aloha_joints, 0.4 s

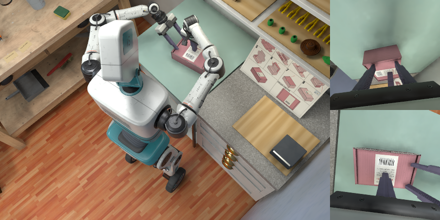R joints 94 1 -101 61 -86 79 61, 558 13 80, 11 0 -99, 4 100 0, 0. L joints 80 41 -87 77 -62 63 -66, 547 105 82, 1 -63 -77, 100 -3 4, 70. Torso joints 398. Base. Camera -258 -545 1530, 26 30 -92, 58 -81 -10
[1.398, 0.715, -1.526, 1.347, -1.079, 1.097, -1.156, 0.54, 1.643, 0.023, -1.767, 1.056, -1.503, 1.385, 1.068, 0.00, 0.398, 0.000, 0.000, 0.000]

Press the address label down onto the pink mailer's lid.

[1.384, 0.697, -1.542, 1.327, -1.088, 1.107, -1.166, 0.55, 1.610, -0.066, -1.764, 0.811, -1.503, 1.382, 0.914, 0.31, 0.397, 0.000, 0.000, 0.000]
